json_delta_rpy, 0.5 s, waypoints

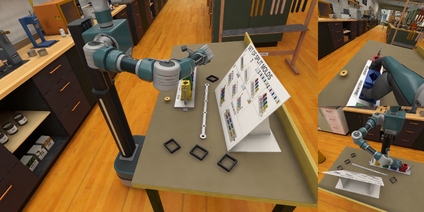R 402 160 944, -49 14 -86, -2 98 17, 59, tips 15 9 124, 23 83 126, 7 83 125, -10 41 61, -22 40 54. Base. Camera 551 -836 1481, -27 73 -62, 96 23 -14

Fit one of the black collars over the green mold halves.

{"arm": {"position": {"x": 42.4, "y": -46.3, "z": 54.4}, "rotation": {"roll": -0.9, "pitch": -3.0, "yaw": -11.6}, "grip": 0.60, "thumb": {"thumb_x": 0.6, "thumb_y": 0.5, "thumb_z": 0.0}, "index": {"index_x": 0.5, "index_y": -0.2, "index_z": 0.0}, "middle": {"middle_x": 0.0, "middle_y": 0.2, "middle_z": 0.0}, "ring": {"ring_x": 0.0, "ring_y": 0.3, "ring_z": 3.8}, "little": {"little_x": 0.6, "little_y": -1.1, "little_z": 5.8}}, "base": {"forward": 0.0, "left": -0.1, "turn_left": 0.0}}
